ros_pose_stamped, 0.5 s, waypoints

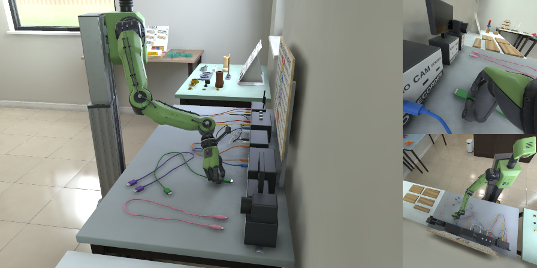R 418 -626 1, 36 -15 -92, -37 -93 0, 13, tips 17 27 106, 17 67 107, 6 43 74, -10 40 66. Base. Camera 227 -1652 663, 10 91 -41, 99 -11 0
pose: {position: {x: 0.4182, y: -0.6265, z: 0.0012}, orientation: {x: 0.962, y: -0.187, z: 0.196, w: 0.039}}
gripper: {position: 0.0131}
thumb: {thumb_x: 0.0171, thumb_y: 0.0272, thumb_z: 0.1061}
index: {index_x: 0.0173, index_y: 0.0672, index_z: 0.1073}
middle: {middle_x: 0.0065, middle_y: 0.0433, middle_z: 0.0740}
ring: {ring_x: -0.0098, ring_y: 0.0402, ring_z: 0.0655}
base: {forward: 0.0000, left: 0.0000, turn_left: 0.000}

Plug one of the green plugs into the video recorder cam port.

pose: {position: {x: 0.4195, y: -0.6272, z: -0.0038}, orientation: {x: 0.962, y: -0.187, z: 0.196, w: 0.038}}
gripper: {position: 0.0070}
thumb: {thumb_x: 0.0176, thumb_y: 0.0302, thumb_z: 0.1051}
index: {index_x: 0.0178, index_y: 0.0642, index_z: 0.1063}
middle: {middle_x: 0.0065, middle_y: 0.0431, middle_z: 0.0734}
ring: {ring_x: -0.0098, ring_y: 0.0401, ring_z: 0.0658}
